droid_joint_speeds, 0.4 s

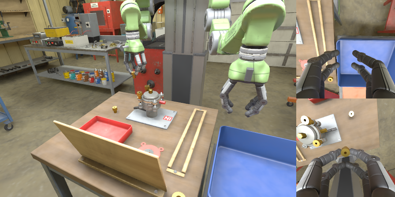R joints -18 -58 84 91 112 158 -126, 323 -115 997, 1 1 -100, -24 -97 -1, 17, tips 18 -16 147, 18 16 146, -18 6 143, -18 -7 143. L joints 19 -5 56 68 105 165 -5, 482 336 981, 0 0 -100, 0 100 0, 32, tips 18 24 146, 18 -24 146, -18 -24 146, -18 24 146. Torso joints 779. Base. Camera 975 296 1251, -78 -42 -47, -45 89 -5

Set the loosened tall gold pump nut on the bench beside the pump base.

[0.25, 0.46, -1.08, 0.44, 0.38, -0.43, 0.73, 0.99, 0.000, 0.000, 0.000, 0.000, 0.000, 0.000, 0.000, 0.000, 0.000, 0.000, 0.000, 0.000, 0.00, 0.00, 0.00, 0.00, 0.00, 0.00, 0.00, 0.75, 0.000, 0.000, 0.000, 0.000, 0.000, 0.000, 0.000, 0.000, 0.000, 0.000, 0.000, 0.000, 0.000, 0.000, 0.000, 0.000]
